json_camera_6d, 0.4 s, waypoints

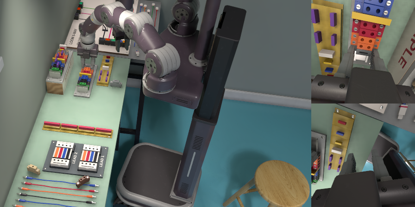R -168 -280 1989, -11 69 72, 90 -24 37, 37. L -337 -192 1974, -11 69 72, -99 -13 -3, 37. Base. Camera 1378, 11 -69 -72
{"right": {"position": [-0.168, -0.280, 1.989], "rotation": [-0.427, -0.684, 0.592, 0.897, -0.238, 0.372], "gripper": 0.037}, "left": {"position": [-0.337, -0.192, 1.974], "rotation": [-0.072, 0.715, -0.696, -0.992, -0.127, -0.027], "gripper": 0.037}, "base": [0.000, 0.000, 0.000]}

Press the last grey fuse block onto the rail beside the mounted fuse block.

{"right": {"position": [-0.169, -0.278, 1.988], "rotation": [-0.419, -0.685, 0.596, 0.901, -0.232, 0.367], "gripper": 0.045}, "left": {"position": [-0.340, -0.188, 1.928], "rotation": [-0.288, 0.669, -0.685, -0.951, -0.281, 0.126], "gripper": 0.037}, "base": [0.000, 0.000, 0.000]}
